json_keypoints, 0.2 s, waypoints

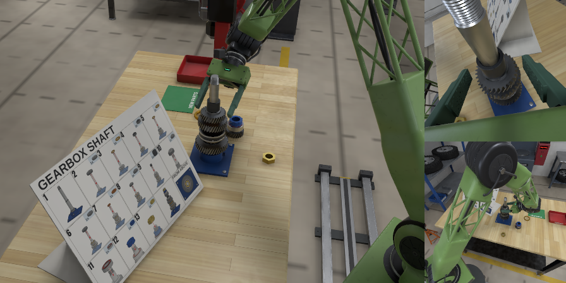R 681 47 1050, -23 81 -54, 96 27 0, 86. Base. Camera -21 924 1772, 50 -63 -60, -76 -65 4
{"arm": {"points": [708.7, -50.4, 1114.6, 630.4, 32.3, 1049.6, 732.2, 61.2, 1049.8]}, "base": [0.0, 0.0, 0.000]}

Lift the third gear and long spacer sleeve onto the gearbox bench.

{"arm": {"points": [706.2, -42.6, 1109.8, 627.9, 40.0, 1044.6, 729.8, 68.9, 1044.9]}}
